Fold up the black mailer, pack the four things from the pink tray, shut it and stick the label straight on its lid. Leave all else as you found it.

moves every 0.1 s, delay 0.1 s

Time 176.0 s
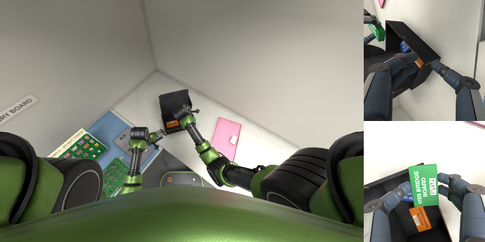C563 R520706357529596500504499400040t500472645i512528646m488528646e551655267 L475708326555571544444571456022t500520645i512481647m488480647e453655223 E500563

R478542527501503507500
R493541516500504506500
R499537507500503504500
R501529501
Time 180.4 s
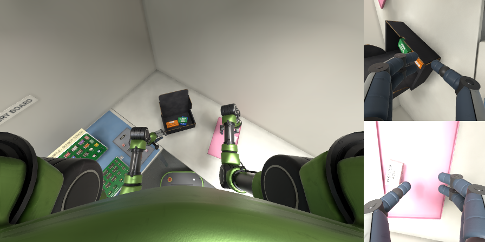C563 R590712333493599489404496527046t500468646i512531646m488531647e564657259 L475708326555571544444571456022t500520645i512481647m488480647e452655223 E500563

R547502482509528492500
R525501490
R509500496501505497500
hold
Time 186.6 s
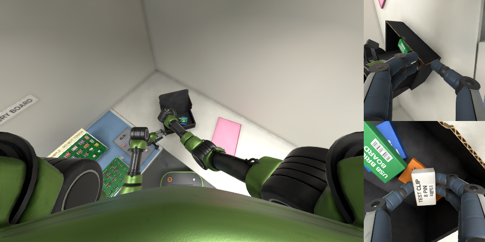C563 R490727361500600501452500412031t500476645i512524646m488524646e535647282 L475708326555571544444571456022t500520645i512481647m488480647e453655223 E500563

hold
hold
R501500499
hold
R501499499
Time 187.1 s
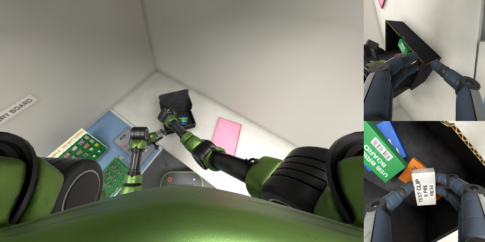C563 R490727361500600500452500412031t500476645i512524646m488524646e535647282 L475708326555571544444571456022t500520645i512481647m488480647e453655223 E500563

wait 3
Rt500506499i500495499m500495499
R501501499t500502500i500498500m500498500
R502502498t500499500i500501500m500501500
Rt500498500i500502500m500502500
R502502498t500497500i500504500m500503500
Rt500496500i500505500m500504500
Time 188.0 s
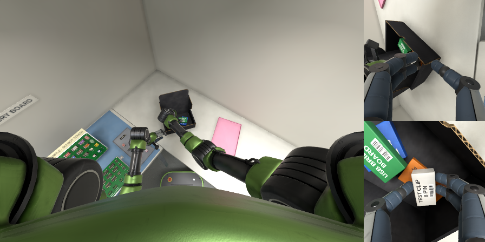C563 R490728361500600500452500412034t500474645i512525647m488525646e535647281 L475708326555571544444571456022t500520645i512481647m488480647e453655223 E500563

Rt500495500i500505500m500505500
hold
Rt500497500
hold
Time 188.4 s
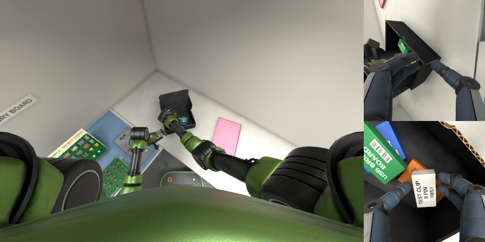C563 R491728360500600500452500412043t500470645i512530647m488529647e535647281 L475708326555571544444571456022t500520645i512481647m488480647e453655223 E500563

hold
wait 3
R501496499
R501484499
R501471500500501500500t500503500i500497500m500498500
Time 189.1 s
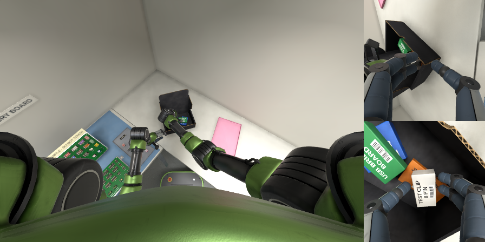C563 R491727360500600500452500412046t500468645i512531647m488531647e535647281 L475708326555571544444571456022t500520645i512481647m488480647e453655223 E500563

R503466502500503500500
R505468504500504501500i500497500m500497500
R504473503t500502500
R502477500500501500500t500505499i500496499m500496499
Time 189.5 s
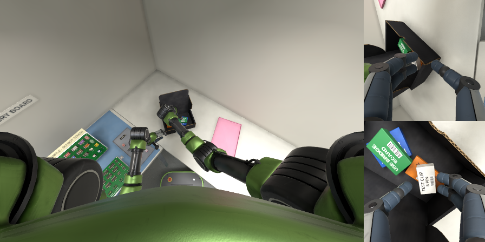C563 R491717362499600501449500414041t500470645i512529647m488529647e537648280 L475708326555571544444571456022t500520645i512481647m488480647e453655223 E500563

R499480498500499499500t500505500i500495500m500495500
R498480496500498499500
R498480496500497500500t500504500i500496500m500496500
R499482496t500504500i500496500m500496500
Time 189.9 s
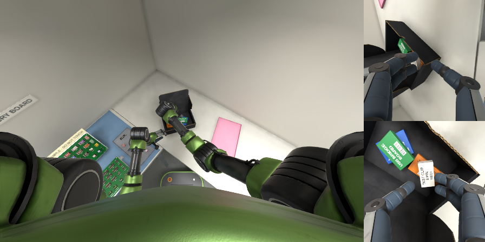C563 R491710361500600501450500413032t500475645i512524646m488525646e537649279 L475708326555571544444571456022t500520645i512481647m488480647e453655223 E500563

R499487497499498500500t500503500i500498500m500498500
Ri500498500m500498500
Rt500502500
Rt500505498i500496499m500496499
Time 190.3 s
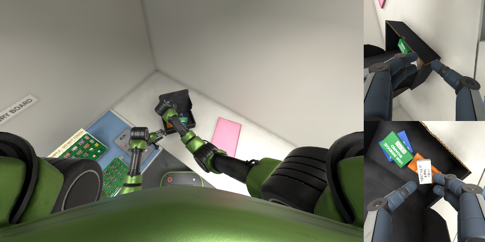C563 R491706361500600500452500412026t500478645i512521646m488522646e537649279 L475708326555571544444571456022t500520645i512481647m488480647e453655223 E500563

Rt500501500i500499500m500499500
Rt500499500
hold
Rt500498501
R502499499
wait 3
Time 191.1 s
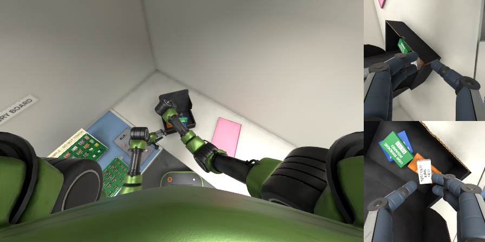C563 R491706361500600500452500412025t500478646i512520646m488520646e538649279 L475708326555571544444571456022t500520645i512481647m488480647e453655223 E500563

L501500499
R501505499e500505500 L501505499e500506501
R501513499e500514500 L501513499e500514501
R501521499e500522500 L501520499e500522501
R500523499e500524500 L500522499e500525500
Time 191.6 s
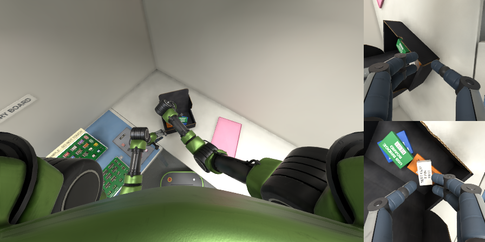C563 R491706361500600500452500412025t500478646i512520646m488520646e538648279 L475708326555571544444571456022t500520645i512481647m488480647e453654223 E500563

R500518499e500520500 L500519499e500521500
R500510499
L501504499
hold
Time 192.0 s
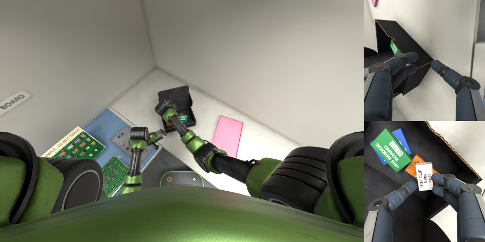C563 R491705361500600500452500412025t500478646i512520646m488520646e538649278 L475708326555571544444571456022t500520645i512481647m488480647e453655222 E500563

hold
hold
R510502500504506506500 L505486509505512505500t500501500i500499500
R520503500508513514500 L510472519510524510500m500499500
R533500499507521522500 L514462527514533515500
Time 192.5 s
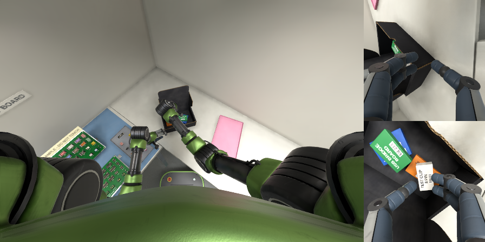C563 R491706361498600501451500413025t500478646i512520646m488520646e538649278 L475707327556571543442570459022t500520645i512481647m488480647e453655223 E500563

R543493498502527526500 L517458529516535517500t500501500i500499500
R550487497492529527500 L517457530516535518500
R553483497482527526500 L517456531516535519500t500501500
R557479503472518524500 L517456532516534520500
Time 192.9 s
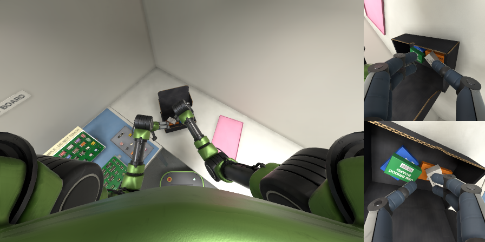C563 R505704361469595506428481434025t500478646i512520646m488520646e550654270 L480692338557576532419559504025t500521645i512480647m488480647e451657234 E500563

R561477511466508524500 L517456533517533521500t500501500i500499500m500499500
R566487519466499527500 L517455534517532522500
R566501523470497530500 L517454535517531524500
R550516524477504530500 L517452535516530525500m500499500
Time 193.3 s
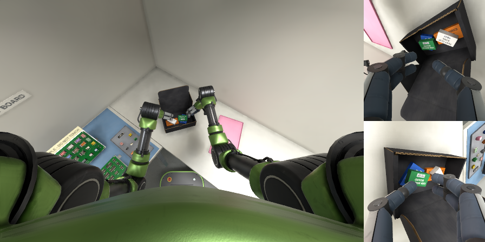C563 R526698364442578477434439457025t500478646i512520646m488520646e557652281 L486677349548584526417533546026t500522646i512479647m488479647e454658248 E500563

R530525522482513526500 L518451534516528527500t500501500i500499500
R509529515487517519500 L518450534516527528500
R498529509490516512500 L516450534515525530500i500499500m500499500
R494520503494510506500 L514454537514524532500
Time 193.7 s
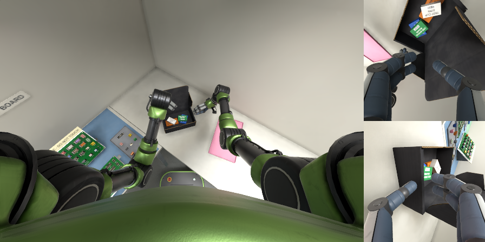C563 R534706371419551471453414480025t500478646i512520646m488520646e565643298 L491660361528591529433497574028t500523646i512478647m488478647e458657262 E500563

R495510501497505502500 L512461541512522533500t500501500i500499500m500499500
L510474545509520534500
L507485544506517532500
L504493531503511523500
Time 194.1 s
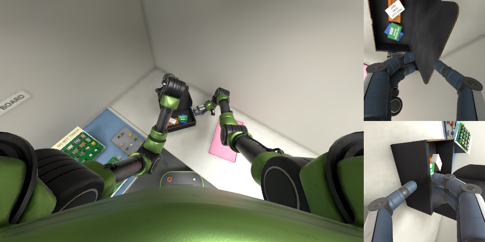C563 R533710372416547475455412487025t500478646i512520646m488520646e567641302 L494649374503593536458468585029t500524646i512478647m488477647e468652276 E500563

R500499498500500500500
hold
hold
hold
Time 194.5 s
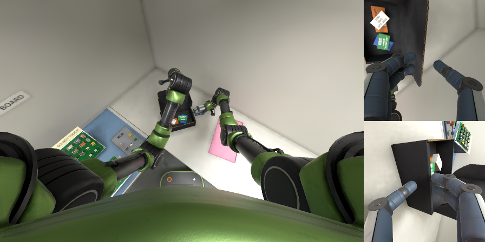C563 R533710372416547475455412487025t500478646i512520646m488520646e566641301 L495648382488592538474460588030t500524646i512477647m488477647e471649280 E500563

L499500499
hold
hold
R499499499 L499500499
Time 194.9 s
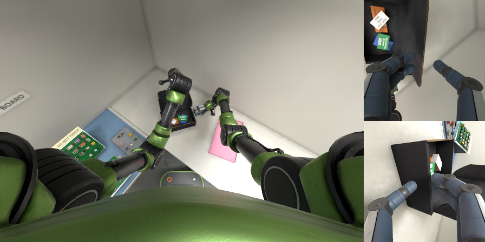C563 R533710372416547475455412487025t500478646i512520646m488520646e567641301 L495648382488591539474460588030t500524646i512477647m488477647e471650280 E500563

R498499499 L498500499
hold
hold
hold
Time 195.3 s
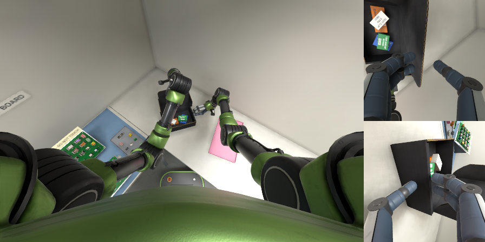C563 R533710372416547475455412487025t500478646i512520646m488520646e567641301 L495648382488591539474460588030t500524646i512477647m488477647e471650280 E500563

R497503499 L498509499502500501500t500499500
R495507499 L497519498504500501500i500501500m500501500
R495510499 L497528497506500502500
R497510499 L498530497506500501500t500497500i500504500m500504500
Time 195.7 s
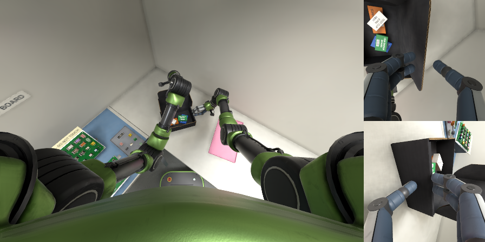C563 R532712372416547475455412487025t500478646i512520646m488520646e566640302 L494652382488590541474457587029t500523646i512478647m488478647e470651278 E500563

L498522498504500501500t500495499i500504499m500504499
R499506498500500500500 Lt500497500i500503500m500503500
R498504498i500496500m500496500 Lt500495499i500504499m500504499
Ri500494500m500494500 Lt500497500i500503500m500503500
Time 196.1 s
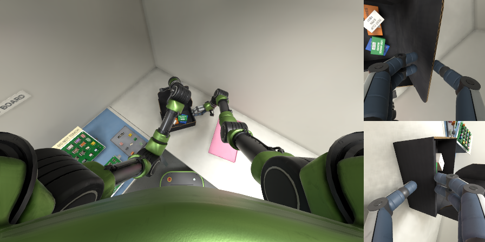C563 R532713373415547475455412486029t500478646i512525647m488525647e566639305 L494658383486588545475453585022t500520645i512481647m488481646e468653274 E500563

Rm500493500 L499500500t500496499i500503499m500503499
Ri500492499m500492499 Lt500499500i500501500m500501500
Ri500491499m500491499 Lt500496499i500503499m500503499
Ri500490498m500490498 Lt500499501i500502501m500502501
Ri500490498m500490498 Lt500497499i500503499m500502499
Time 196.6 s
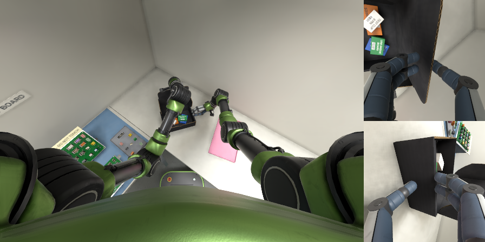C563 R532713373415546475456411486029t500478646i512525647m488525648e566639305 L494659383486588545475453585015t500516645i512484646m488484646e467653273 E500563

Ri500489498m500489498 Lt500490496i500508497m500508497
Ri500489498 Lt500483492i500514495m500513495
Ri500488498m500488498 Lt500487494i500510496m500510496
Ri500488497m500488497 Lt500494498i500506498m500505499
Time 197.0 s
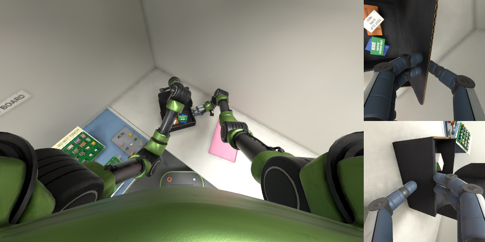C563 R532713373415546475456411486028t500478646i512523647m488523647e567638305 L494659383486588545475453585001t500509642i512490644m488490644e468653274 E500563

Ri500488497m500488497 Lt500495499i500505499
Ri500488497m500488497 Lt500489495i500510496m500509497
Ri500488497m500488497 Lt500485492i500512495m500511495
Ri500487497m500487497 Li500513494m500512495
Lt500484492i500514494m500513495
Rm500487496
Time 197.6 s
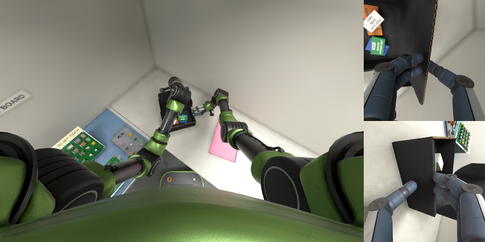C563 R532713373415546475456411486027t500478646i512523647m488522647e567638305 L494659383486588545475453585000t500508642i512491645m488491644e468653274 E500563

Ri500486496m500487496 L499499500502500501500
Rm500486496 L499500499511500503500
L499502497522499506500
Ri500486496 L500503493529500508500
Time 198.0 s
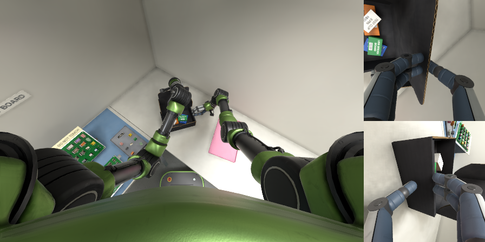C563 R532713373415546475456411486026t500478646i512522647m488522647e567638305 L494659383485585550476447581000t500508643i512491645m488491645e467653273 E500563

Rm500486496 L501505490532500510500
L503507486533500510500
Ri500486496 L504510482533500510500
Rm500486496 L505513479534500510500t500481489i500513494
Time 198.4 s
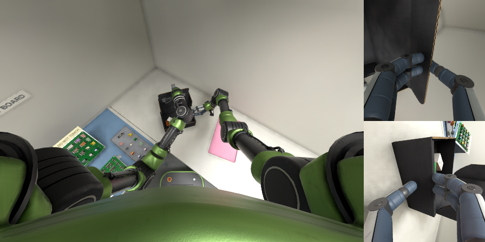C563 R532712373415546475456411486026t500478646i512521647m488521647e566638305 L494660380476560576482420557002t500510644i512491645m488491645e462657260 E500563

L505517477534501510500
Ri500486496 L505522477532501510500
Ri500485496m500486496 L505527480530501509500
L503532486525500508500
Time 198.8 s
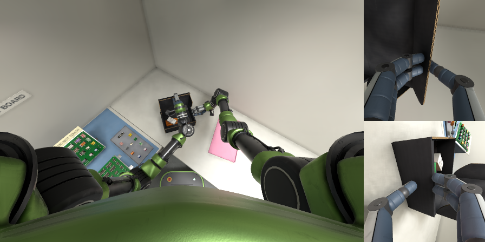C563 R532712374415546475456411486025t500478646i512521646m488521647e566638306 L496664373472525593493403524000t500509643i512492644m488492644e457658253 E500563

Rm500486496 L502536492520500506500
L500536499514500504500t500484492
L498534504
L497524505503500501500
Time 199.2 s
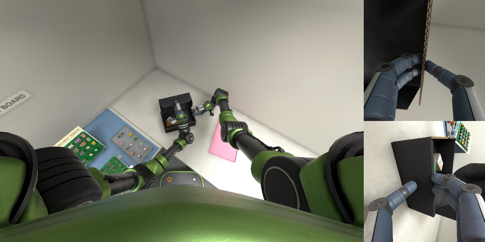C563 R532712374415546475456411486025t500478646i512521646m488520646e567638306 L498674371471503596499400503000t500506641i512492644m488492645e461657257 E500563

Lt500487494i500513494m500513494
L498506502500500500500
hold
hold
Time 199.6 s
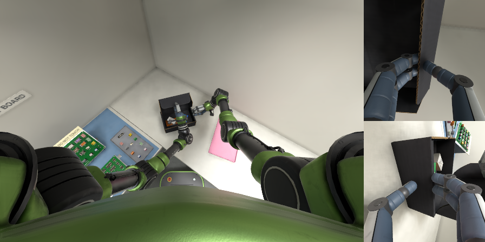C563 R532712374415546475456411486025t500478646i512521646m488520646e567638306 L497679372472499596500400499000t500505641i512491645m488491645e464657261 E500563

hold
L500494498490499497500t500492497i500512494m500512494
L500486495481499495500t500495498i500508496m500508496
L500479494473500492500t500498500i500503499m500503499
L500477496470500491500t500501500i500499500m500499500
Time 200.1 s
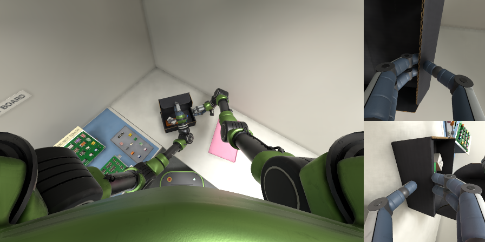C563 R532712374415546475456411486025t500478646i512521646m488521646e567638306 L497677371471508595498400508000t500506641i512491645m488491645e461657257 E500563

L499477499467500490500t500502500i500498500m500498500
L499477500466500490500t500500499i500500499m500500499
L500477500465501489500t500500499i500499500m500499500
L501476499466501489500t500503500i500496500m500496500
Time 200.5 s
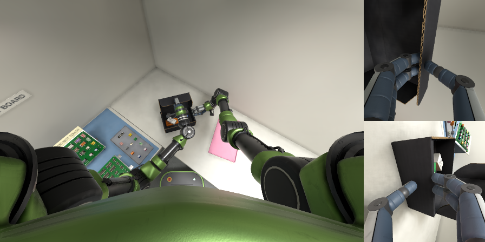C563 R532712374415546475456411486025t500478646i512521646m488521646e567638306 L497671371473546585486411543001t500508642i512490645m488490646e457658252 E500563

L503475494468501490500t500512503i500490501m500490501
L505475488470501491500i500493501m500493501
L506478487470500493500t500512503i500491501m500491501
L506480490470497494500
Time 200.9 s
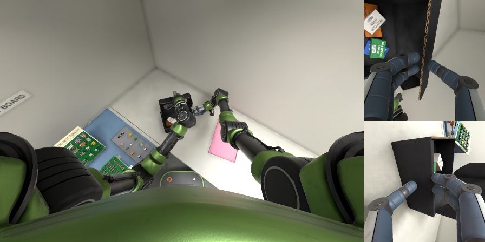C563 R532712374415546475456411486025t500478646i512521646m488521646e567638306 L498663369481577561477436573016t500516643i512483646m488483646e461657257 E500563

L507481501467495495500t500507501i500493500m500493500
L506481512463494496500t500505501
L504483524459496496500t500506501i500494500m500494500
L499486532457498495500
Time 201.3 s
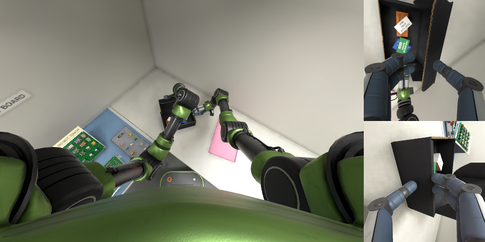C563 R532712374415546475456411486025t500478646i512520646m488520646e567638306 L500657367485595528469469590031t500525645i512476646m488476646e471652274 E500563

L493493536457500492500t500506500i500495500m500495500
L487500538458502489500t500504500
L483510535460502486500t500506500i500494500m500494500
L481518530462500483500i500496500m500496500
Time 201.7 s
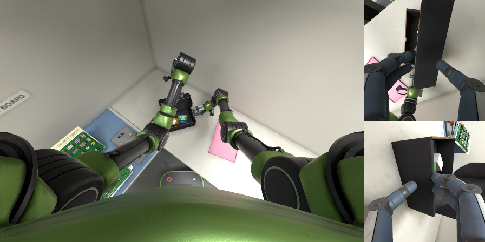C563 R532712373415546475456411486025t500478646i512521647m488521646e566638305 L500655376491598484467513594041t500530646i512471646m488472647e477635303 E500563

L483524521467498481500t500505500i500495500m500494500
L486527511472496480500t500502500i500497500m500497500
Rm500487497 L492527499481495485500
L498525490491496491500t500499500i500501500m500501500
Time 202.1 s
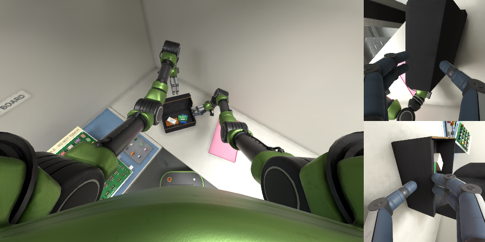C563 R532712373415546474456411486025t500478646i512521647m488521646e567639305 L494661385512579440476561576052t500535646i512466646m488466647e471618321 E500563

L504521482503498498500t500495500i500504500m500504500
L507517475513500503500t500498500i500503500m500503500
L509513469522500506500t500495499i500503500m500504500
Rm500486496 L510511465529500508500t500499500i500500501m500501500
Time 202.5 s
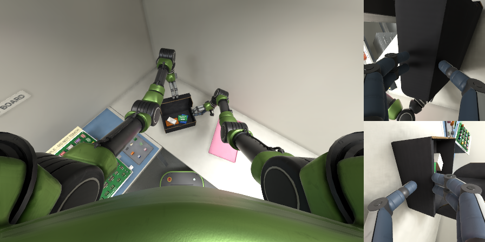C563 R532712373415546474456411486025t500478646i512521647m488521647e567639304 L495669380518577438478564573048t500532646i512468646m488468647e469623317 E500563

L510511463532500509500t500501500i500501500m500501500
L509513464534500510500t500501500m500501500
L509515466534500510500t500501500
L508517469535500511500
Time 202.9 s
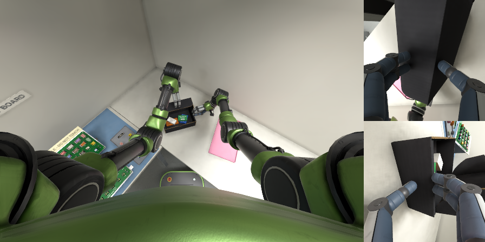C563 R532712373415546475456411486025t500478646i512521647m488521647e567639305 L498673369510595469473532591047t500532645i512469646m488468647e470644294 E500563

L507519473535500511500t500496500i500502500m500503500
Ri500486496 L505520477535500511500t500494499i500504499m500504499
L504520480535500510500
L504521482535500510500t500494499i500504499m500504499
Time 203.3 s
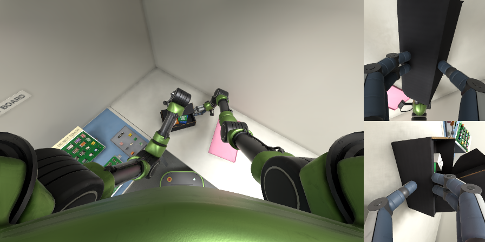C563 R532712373415546475456411486025t500478646i512521647m488521647e567638305 L500678362498600505471495596045t500532645i512470646m488469647e466655269 E500563

Rm500487496 L504523483535501511500i500503500m500503500
L504526484535501511500m500502500
L504526486535501511500t500493499i500503500m500503500
Rm500488497 L504528487535501511500t500492499i500503500m500504500
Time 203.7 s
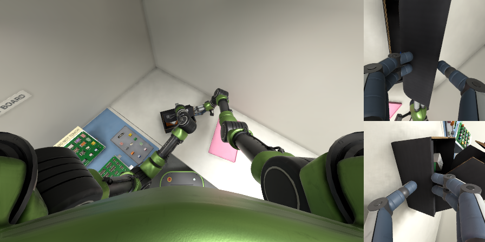C563 R532712374415546475456411486024t500478646i512520646m488520646e567638306 L502685357485586548474449582040t500531645i512474645m488473646e457658252 E500563

L504534486535501511500t500487498i500503500
Rm500489497 L504534487534501510500t500487497m500504499
Ri500487497 L504524490525502507500t500489498i500506499m500507499
Ri500488497 L503514495514502504500t500492498m500506499
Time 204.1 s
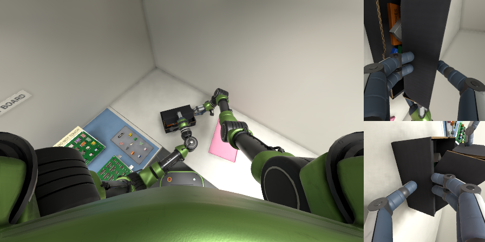C563 R532712374415546475456411486024t500478646i512520646m488520646e567638306 L502694353475558578483418555035t500526645i512475646m488474646e453658248 E500563

Rm500489497 Lt500496500i500504500m500503500
Lt500499500i500501500m500501500
Ri500487496 Lt500500501m500499500
Li500499500
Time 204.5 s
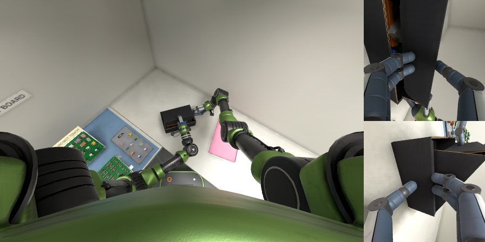C563 R532712374415546475456411486025t500478646i512520647m488520646e567638306 L503697352474547585487412545031t500525645i512476646m488477646e454658248 E500563

Lt500501500m500498500
Li500499501
Rm500490497 Lt500501500i500499501m500498501
Ri500488496 Lt500499500i500500501m500500501
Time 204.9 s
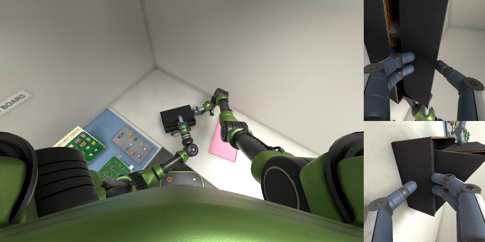C563 R532712374415546475456411486025t500478646i512520647m488520646e567638306 L503697351474547585487412545034t500526645i512476646m488475646e454658248 E500563

L500501501501500500500t500499500
Rm500490498 L501507498503500501500t500499500i500499501
L501514495504499501500t500502500i500497501m500498500
L501513494495499498500t500503500i500496501m500497500
L501507495483499495500t500503500i500496500m500496500
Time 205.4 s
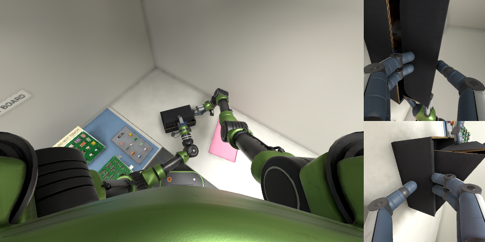C563 R532712374415546475456411486025t500478646i512521646m488521647e567638306 L504699351474545586487411543035t500527646i512475646m488475647e455658249 E500563

L501501495473500492500i500496500
L501499495469500491500
R499500498 L501501494468501490500i500499500
R502492499500499499500 L502505493469501490500
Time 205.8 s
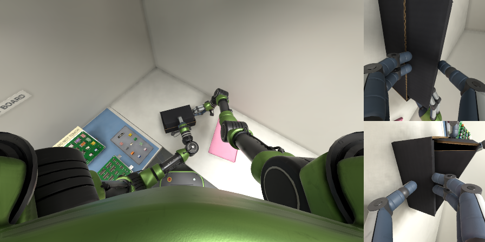C563 R532712374415546475456411486025t500478646i512521646m488521647e567638306 L504701349477566571480425563043t500531646i512471647m488471647e453658247 E500563

R513485502m500489497 L503510492472501491500i500501500
R524481506 L503515492477501493500t500498500
R523483506i500502501m500503500 L502518493483500495500
Ri500509503m500508502 L502519494489500497500
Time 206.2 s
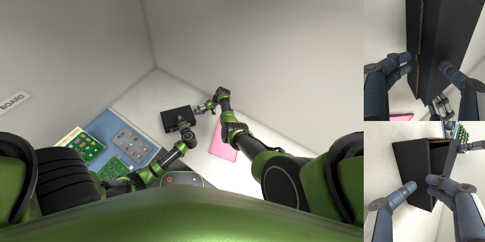C563 R536709374415547474456411486015t500478646i512510643m488511644e568639304 L505704345486588545474453584044t500532646i512471647m488471647e454658247 E500563

R505496499i500510503m500509502 L501515496494500498500t500497499
Ri500508502m500507502
Lt500497499
Lt500497500
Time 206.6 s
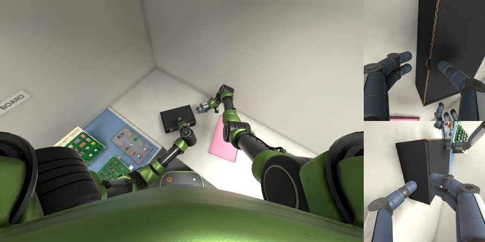C563 R539706375415547474455412486023t500478646i512518646m488519646e569638305 L505709344489592536473462588043t500531645i512471647m488471647e454658248 E500563

hold
hold
R506501479497505495500 L499490499
R512502459495511491500 L499481499
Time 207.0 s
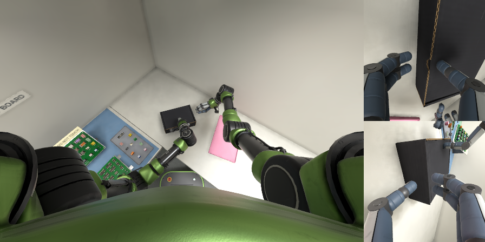C563 R539706375415547474455412486025t500478646i512520646m488520647e569638305 L505710344489593536473462589041t500530645i512471647m488471647e455658248 E500563

R516503440493517487500 L500477499t500498500i500501500m500501500
R516502429493522483500 L500484498t500495499i500504499m500505499
R514503421494526481500 Lt500497500i500505500m500505500
R510503417495529480500 Li500502500m500502500
